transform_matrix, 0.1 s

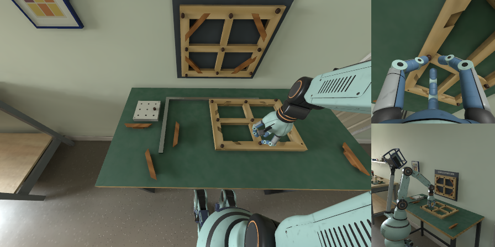R 303 -121 78, 0 -1 -100, 100 0 0, 24, tips 0 -20 146, 17 10 146, -17 10 146. Base. Camera 48 211 560, 55 1 -83, 1 -100 0
matrix: -0.002 1.000 0.000 0.303 1.000 0.002 -0.008 -0.121 -0.008 0.000 -1.000 0.078; gripper: 0.024; thumb: 0.000 -0.020 0.146; index: 0.017 0.010 0.146; middle: -0.017 0.010 0.146
base: 0.000 0.000 0.000

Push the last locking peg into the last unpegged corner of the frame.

matrix: -0.003 1.000 -0.002 0.323 1.000 0.003 -0.005 -0.073 -0.005 -0.002 -1.000 0.085; index: 0.017 0.010 0.147
